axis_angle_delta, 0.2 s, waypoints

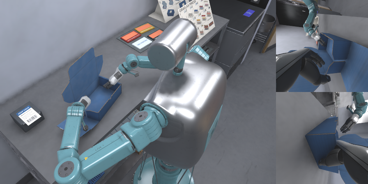R 519 -97 25, 62 4 -78, -3 100 3, 4, tips 11 47 124, 20 65 123, 4 66 124. L 490 180 112, 66 -6 -75, -3 99 -11, 39, tips 14 -19 125, 21 -73 126, 5 -74 125. Base. Camera -160 666 1040, 35 -58 -73, -85 -53 2

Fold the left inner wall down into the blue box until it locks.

right position: 0.1 -0.2 -1.5; rotation: -0.22 -0.97 0.05 1.5; gripper: 0.1; thumb: 0.8 3.0 -1.5; index: 0.0 -0.8 -0.3; middle: 0.0 -0.7 -0.3
left position: -0.8 2.9 0.9; rotation: -0.34 0.92 -0.20 9.1; gripper: 4.5; thumb: 0.0 0.2 0.0; index: 0.0 -0.4 -0.1; middle: -0.1 -0.3 0.0
base: 0.0 0.0 0.0
